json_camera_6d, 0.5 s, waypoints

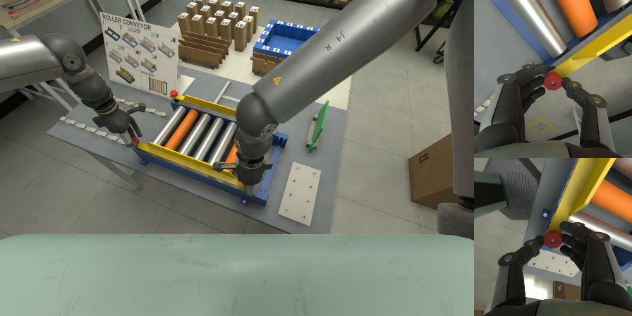R 34 79 582, 1 50 87, -10 -86 50, 26, tips 0 -23 145, 23 19 146, 0 21 147, -23 19 147. L -371 -65 664, 0 50 86, 43 78 -45, 26, tips 0 23 146, 23 -18 147, 0 -21 147, -23 -20 147. Base. Head 0 60. Camera 676, 0 -50 -87
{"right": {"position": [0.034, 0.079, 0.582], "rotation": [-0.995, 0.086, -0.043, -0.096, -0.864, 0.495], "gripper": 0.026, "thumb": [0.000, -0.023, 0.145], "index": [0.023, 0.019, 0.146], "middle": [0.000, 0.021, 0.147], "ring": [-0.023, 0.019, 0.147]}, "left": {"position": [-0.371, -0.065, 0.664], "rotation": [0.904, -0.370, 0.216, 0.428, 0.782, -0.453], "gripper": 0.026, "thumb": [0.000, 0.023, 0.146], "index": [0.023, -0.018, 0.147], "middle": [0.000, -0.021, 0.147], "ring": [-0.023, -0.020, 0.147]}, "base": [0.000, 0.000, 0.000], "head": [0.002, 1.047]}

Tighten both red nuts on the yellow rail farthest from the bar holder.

{"right": {"position": [0.035, 0.079, 0.583], "rotation": [-1.000, 0.008, -0.001, -0.008, -0.868, 0.497], "gripper": 0.009, "thumb": [0.000, -0.001, 0.136], "index": [0.023, 0.011, 0.143], "middle": [0.000, 0.007, 0.142], "ring": [-0.023, 0.010, 0.143]}, "left": {"position": [-0.371, -0.066, 0.665], "rotation": [0.938, -0.297, 0.178, 0.346, 0.812, -0.469], "gripper": 0.009, "thumb": [0.000, 0.001, 0.137], "index": [0.023, -0.006, 0.143], "middle": [0.000, -0.008, 0.143], "ring": [-0.023, -0.007, 0.143]}, "base": [0.000, 0.000, 0.000], "head": [0.011, 1.048]}
